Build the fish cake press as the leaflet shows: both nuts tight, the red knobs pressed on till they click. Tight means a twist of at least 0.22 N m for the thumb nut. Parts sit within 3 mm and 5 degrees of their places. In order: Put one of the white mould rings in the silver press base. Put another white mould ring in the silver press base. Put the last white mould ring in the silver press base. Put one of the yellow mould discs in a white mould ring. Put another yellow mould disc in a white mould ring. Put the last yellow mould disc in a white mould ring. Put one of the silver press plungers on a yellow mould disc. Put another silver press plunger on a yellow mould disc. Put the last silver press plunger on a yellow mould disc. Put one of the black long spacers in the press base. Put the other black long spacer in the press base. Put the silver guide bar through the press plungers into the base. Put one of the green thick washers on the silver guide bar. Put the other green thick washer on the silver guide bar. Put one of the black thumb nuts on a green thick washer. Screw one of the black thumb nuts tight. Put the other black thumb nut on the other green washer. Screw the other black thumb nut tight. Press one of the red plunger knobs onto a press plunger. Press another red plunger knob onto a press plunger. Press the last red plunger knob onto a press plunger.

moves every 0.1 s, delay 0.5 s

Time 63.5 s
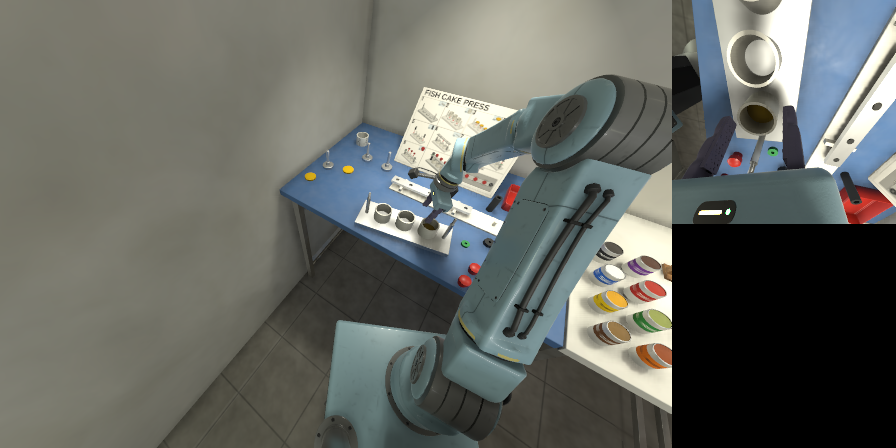C552 R566636380476597504522501597058e572537313

R470509544503517504500e481521524
R470509544503517504500
R470509544504517504500
R470509545504517503500
R471509544504517503500
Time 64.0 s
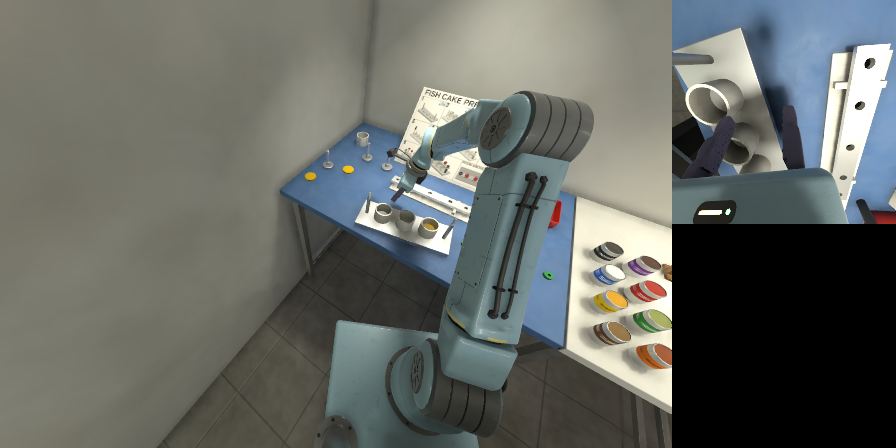C552 R550640401472595514550501587058e564548327

R471509544504518503500
R472509544505517502500
R471510545505517502500
R475511539504515502500
R482512529503512501500
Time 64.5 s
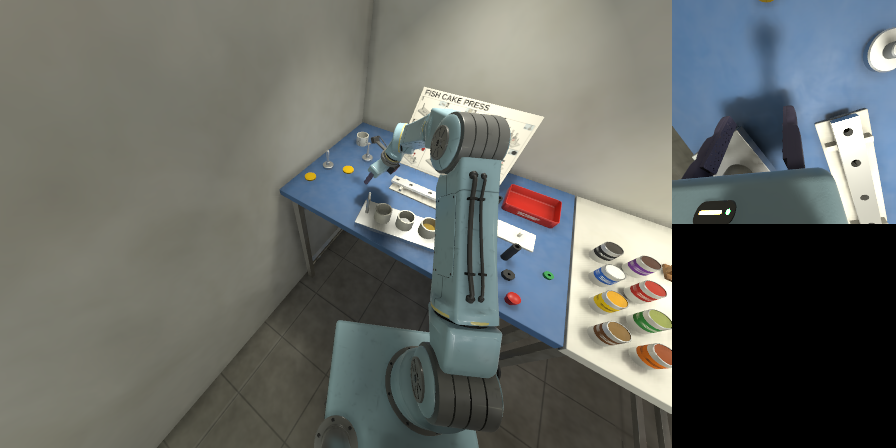C552 R533645425473592528574501567058e550562340

R490509518503507500500
R495505508502503500500
R500500502
hold
hold
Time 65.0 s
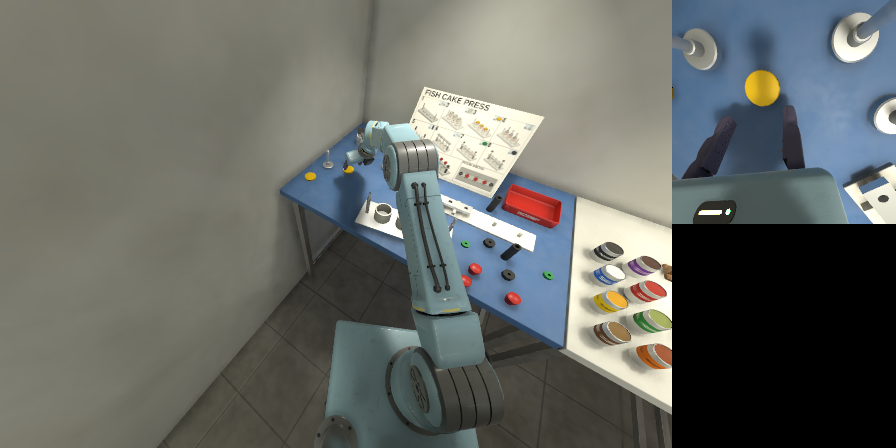C552 R517650448481588542592501540058e535582349

R501508500
R501514501
R500517501
R500513500
R500508499
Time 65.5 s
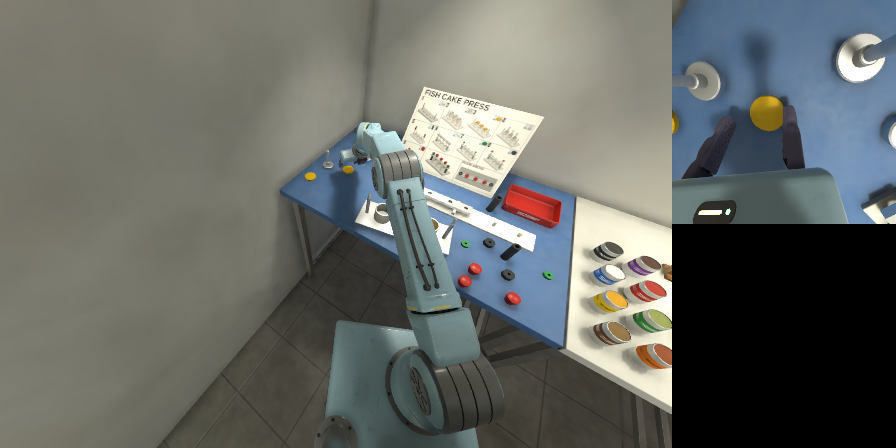C552 R516651450482588544593500537058e533584350

R500503500
hold
hold
R500500500500500500460
R500500500500500500460
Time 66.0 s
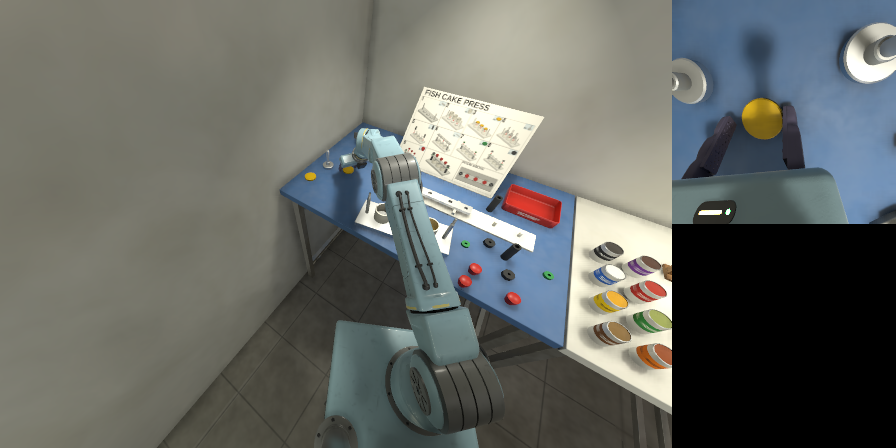C552 R516658450482588544593500537058e533588351

R500500500500500500460
R500500500500500500490
R500500500500500500490
R500500500500500500490
hold
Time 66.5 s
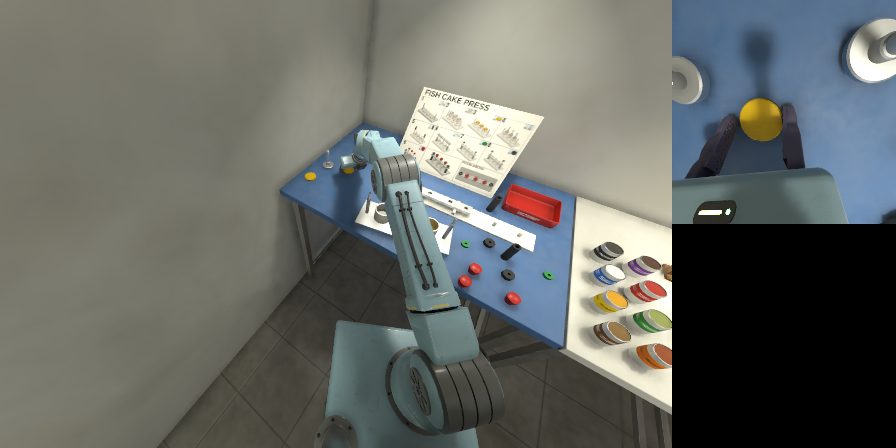C552 R516658451482588544593500537048e533588351

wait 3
R505491491500496499500
R510483481500491499500
R516478469500486500500
R519482461500481501500e541454482
R521483456500479501500e547458480
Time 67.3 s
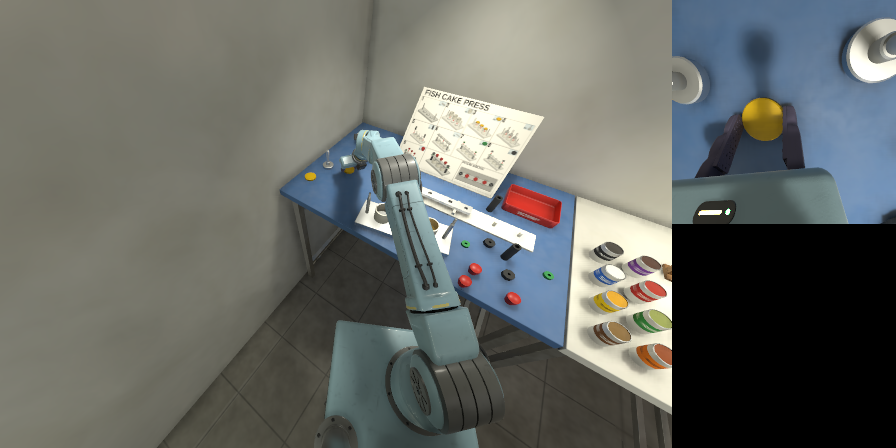C552 R516658450482588544593500537047e533588351

R522485455500479500500e545465478
R522486454499478500500
R523486454499478500500
R523486455500479500500
R523486454500479500500
